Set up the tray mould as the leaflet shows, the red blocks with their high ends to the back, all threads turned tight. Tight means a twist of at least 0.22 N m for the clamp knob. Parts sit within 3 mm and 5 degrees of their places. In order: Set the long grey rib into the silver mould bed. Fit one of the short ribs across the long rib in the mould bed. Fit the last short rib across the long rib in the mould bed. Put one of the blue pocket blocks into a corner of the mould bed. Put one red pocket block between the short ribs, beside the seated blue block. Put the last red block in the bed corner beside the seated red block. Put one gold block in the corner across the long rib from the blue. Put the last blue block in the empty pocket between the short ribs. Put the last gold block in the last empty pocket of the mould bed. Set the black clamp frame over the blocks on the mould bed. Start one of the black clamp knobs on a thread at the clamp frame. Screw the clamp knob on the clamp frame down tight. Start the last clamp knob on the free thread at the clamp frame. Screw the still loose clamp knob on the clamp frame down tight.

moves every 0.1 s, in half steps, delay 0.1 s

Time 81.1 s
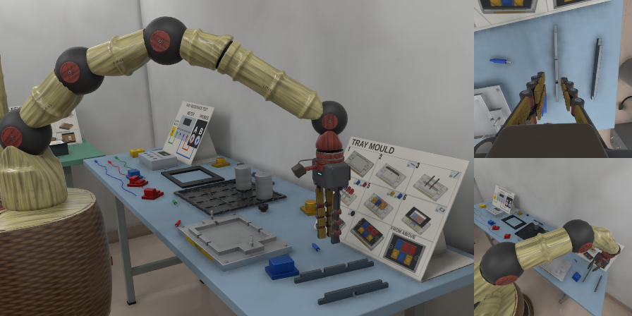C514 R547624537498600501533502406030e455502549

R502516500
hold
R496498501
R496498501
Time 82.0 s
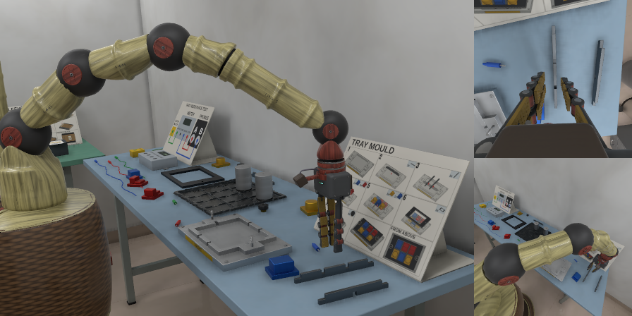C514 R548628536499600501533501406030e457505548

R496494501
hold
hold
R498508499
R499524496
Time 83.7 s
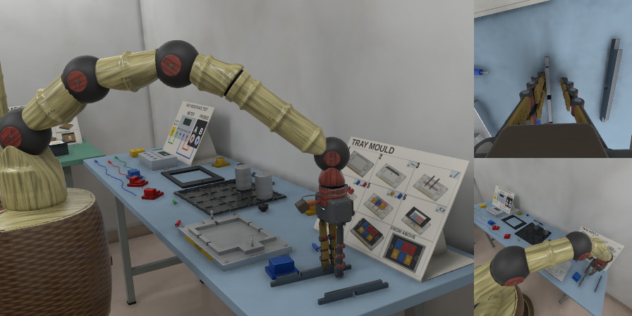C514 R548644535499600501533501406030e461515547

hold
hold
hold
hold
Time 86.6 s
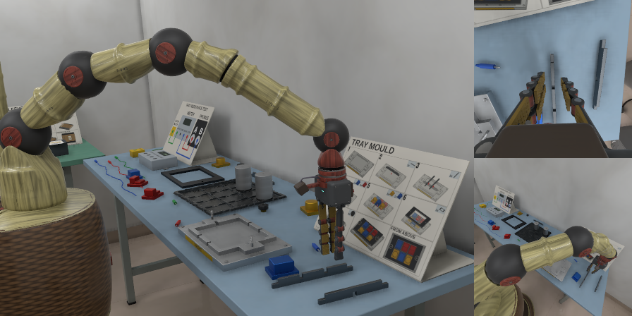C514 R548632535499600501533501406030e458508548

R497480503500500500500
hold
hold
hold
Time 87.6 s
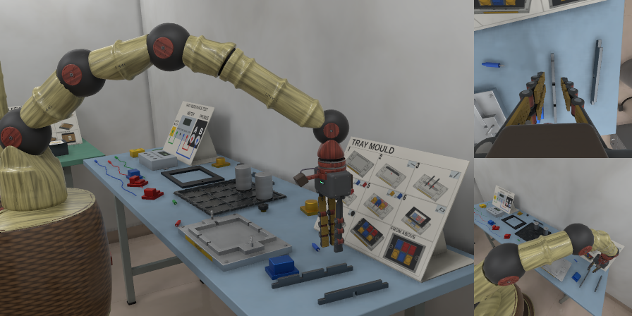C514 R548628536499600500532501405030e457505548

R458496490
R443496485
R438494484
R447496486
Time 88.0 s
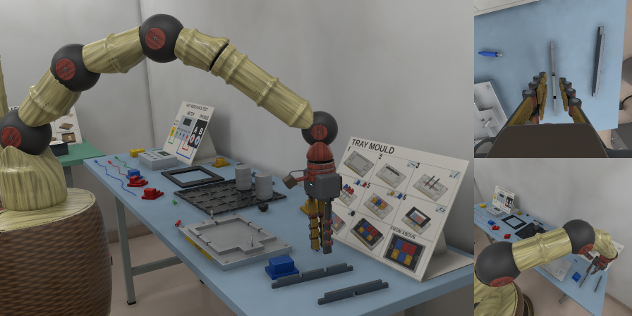C514 R540628533500600500532501405022e454500547

R465496490
R483498498
hold
hold
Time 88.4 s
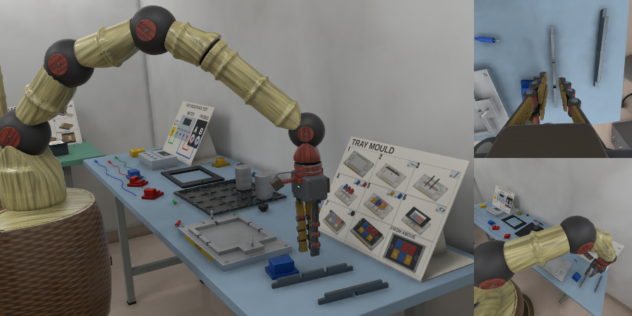C514 R534628531499600501532501405022e450496546

hold
R498508499
R500522498
R500540498
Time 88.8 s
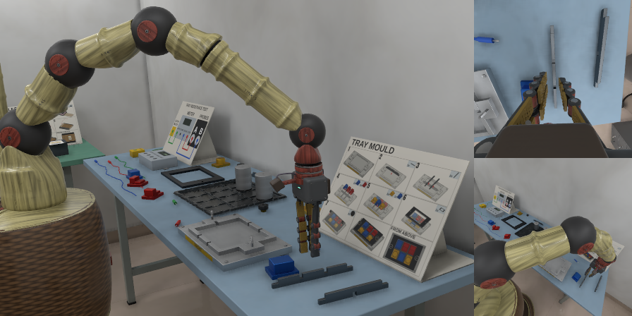C514 R534629531499600500532501405022e450496546

R500546500
R498548500
R498540500
R496530501
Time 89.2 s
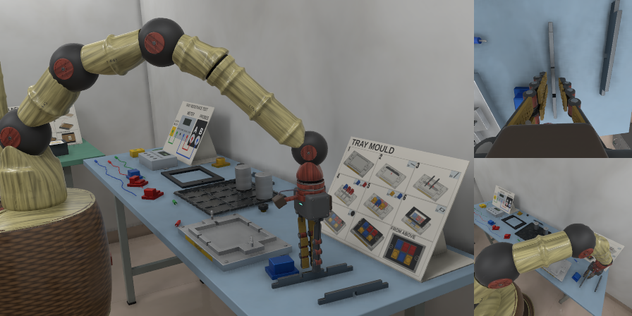C514 R534639531499600500532501405022e454502545

R496518501
R498506500
hold
hold
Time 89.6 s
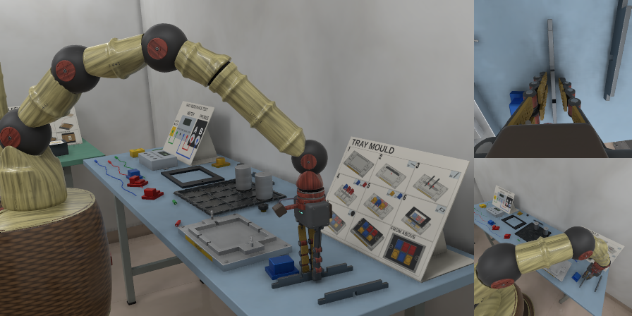C514 R534643531499600500532501405022e455506545

R496496501500500500478
hold
hold
hold
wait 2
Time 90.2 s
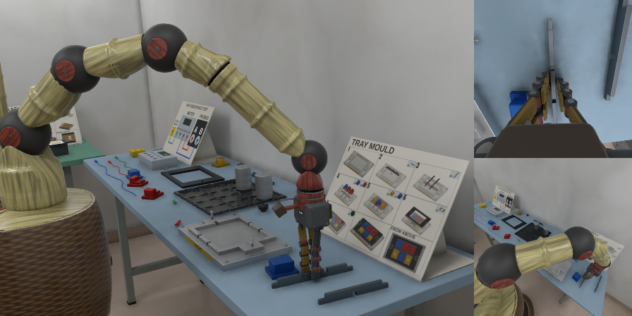C514 R534644531499600500532501405010e455506545

hold
hold
hold
hold
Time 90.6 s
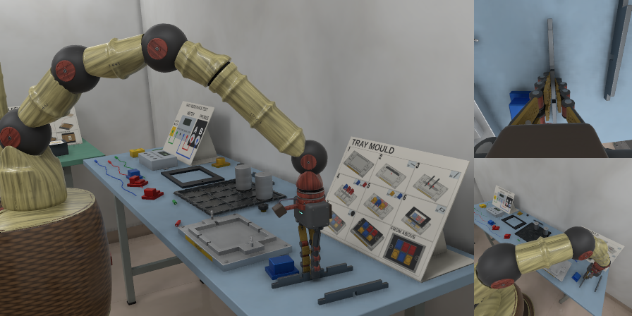C514 R534644531499600500532501405007e455506545

hold
hold
R498478500
R497456503
R496424507
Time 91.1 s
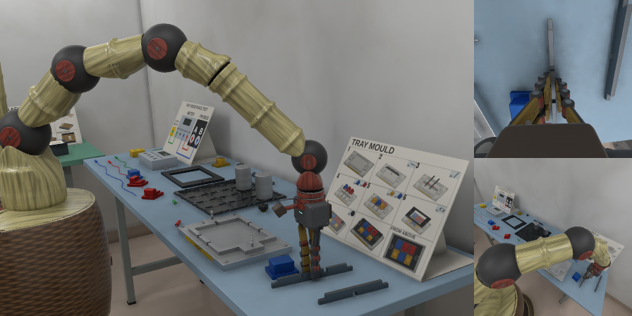C514 R534643531499600501532501405007e455505545

R487402515
R473394533500502500500
R458402554500508500500
R445424571500526500500
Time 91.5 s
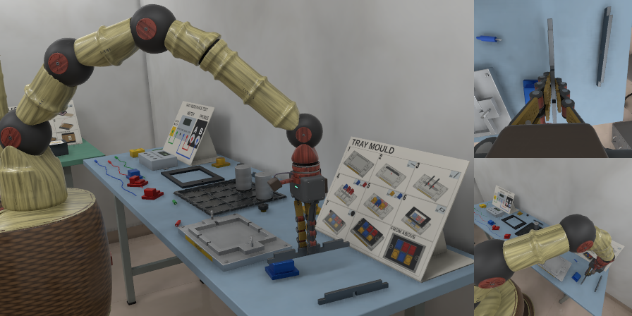C514 R532626534500600500532501405007e448492548

R439444581500544502500
R436464584500558502500
R437476581500566502500
R437486581502568501500
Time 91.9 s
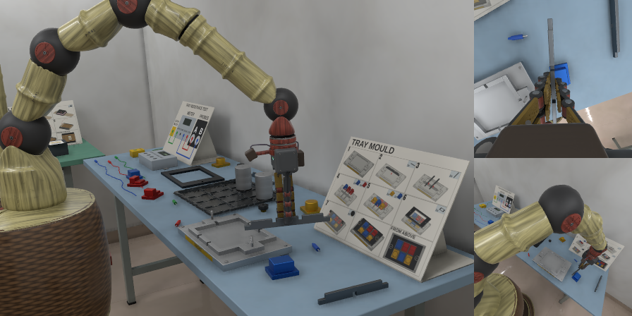C514 R520614550500600500504500400007e437479556

R436492582502568501500
R436494582502568501500
R436494582500568502500
R436498582500568500500
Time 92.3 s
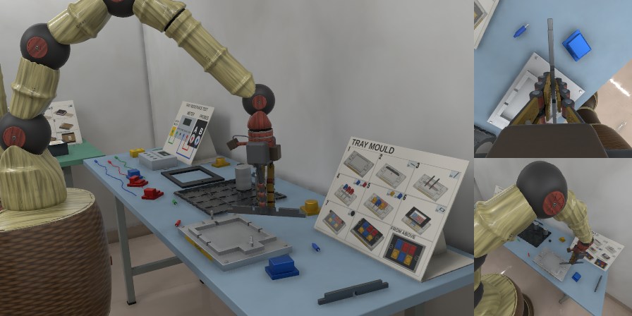C514 R507613566500600500456500410007e429472564

R436504584502566500500
R435512586502562500500
R435522586502554501500
R439536579502536501500
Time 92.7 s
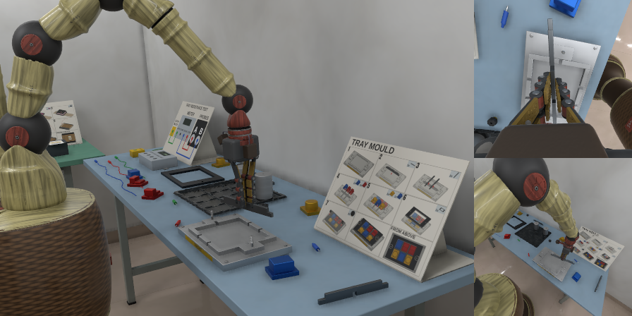C514 R494614583500600500420500440007e422468572

R448550564502516501500
R467558541
R482556519
R495542503502500500500
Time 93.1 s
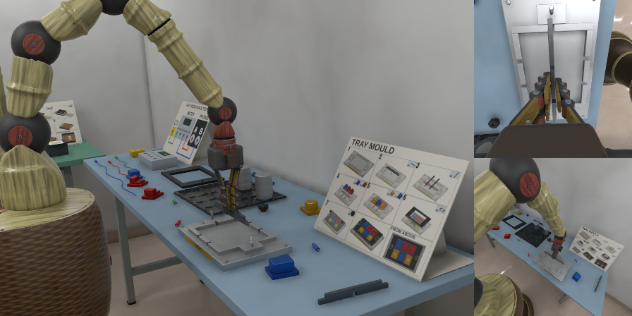C514 R484624597499600500411499454007e422471580

R498528499
R497512497
hold
hold
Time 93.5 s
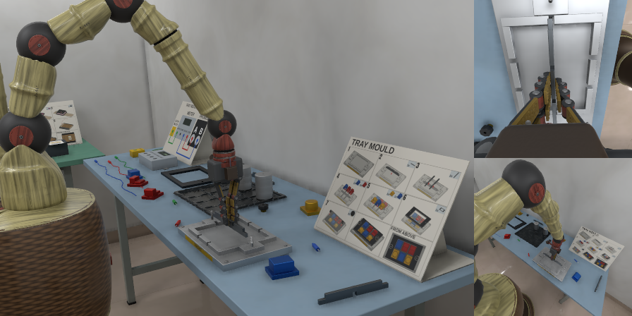C514 R483632598499600500411499454007e426475581

hold
hold
hold
R501496498
hold
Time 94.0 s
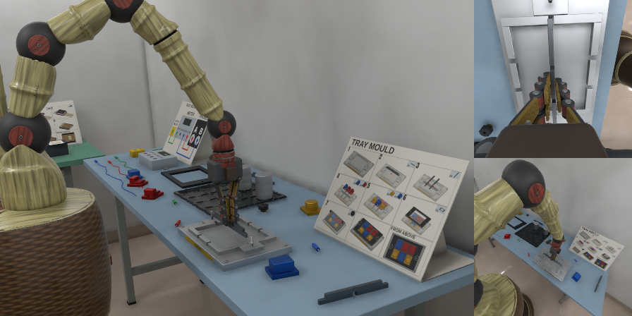C514 R483632598499600500411500454007e426475581

hold
hold
R499496494
R500498492
R502498489
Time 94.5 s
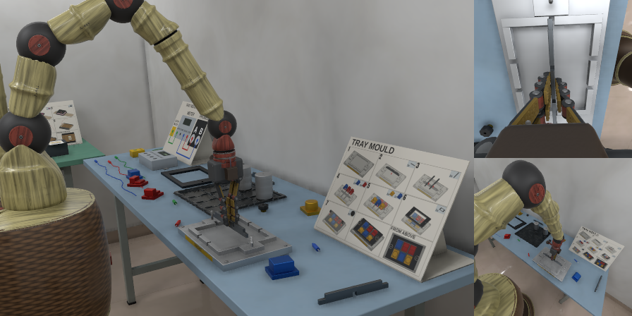C514 R483632597499600500411500454007e426475581

R502500489500502500500
R500500490
R499504494
R500504498
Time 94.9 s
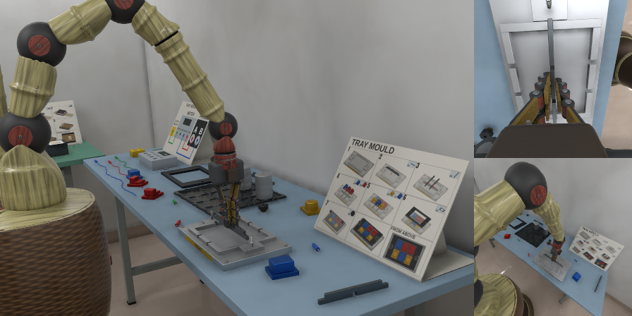C514 R484633595499600500411499455007e427476580

R498506500
R500504500
R498506499
R500504498
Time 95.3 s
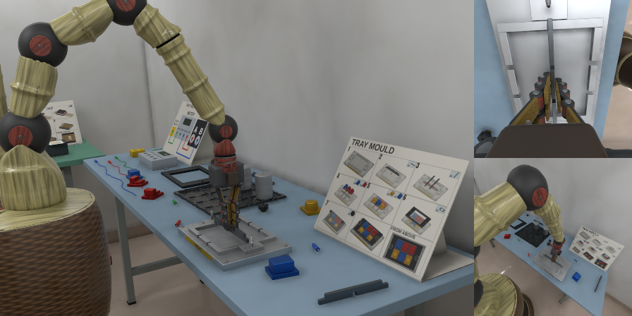C514 R484635595499600500411499455007e428477580

R498506499
R498506499
R498494499
hold
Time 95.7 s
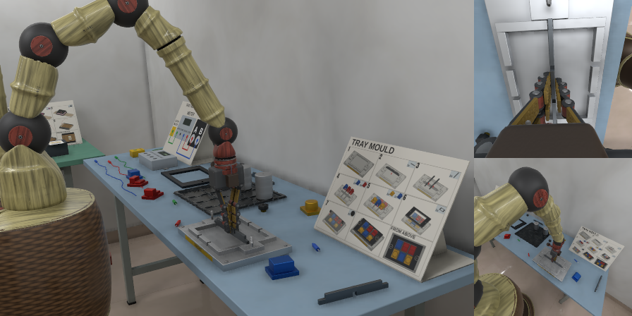C514 R484637595500600500411500455007e429478581

hold
R498496499
hold
hold
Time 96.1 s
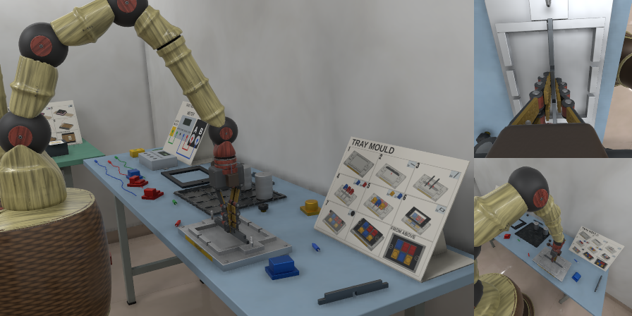C514 R484636595499600500411499455007e429478580

hold
R498490499
R498486499
R498488500502500500500
hold
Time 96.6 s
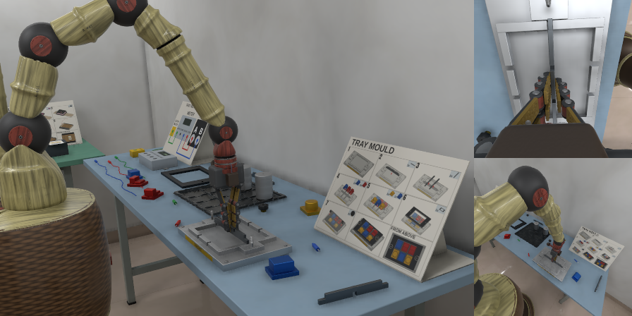C514 R484635595499600500411499455007e428477580

R498496500502498501500
hold
R500500498500500500500
R500504498
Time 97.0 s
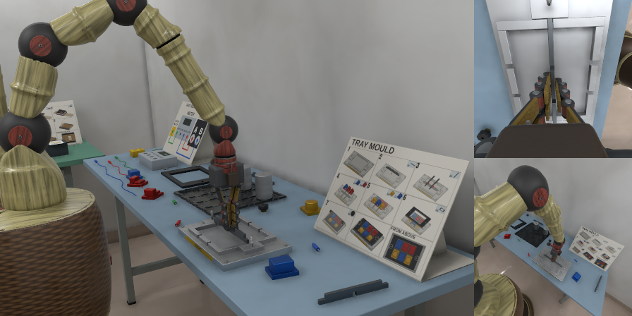C514 R484635596498600502411499454007e428477580

R498506499
R498504499
R498506499
R498506499
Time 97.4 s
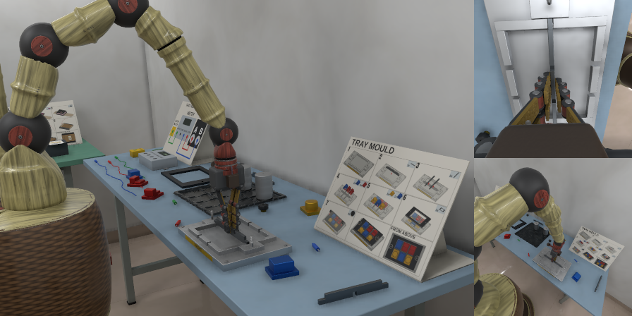C514 R484637595499600501411499454007e429478580

R498506499
R498504500
hold
hold
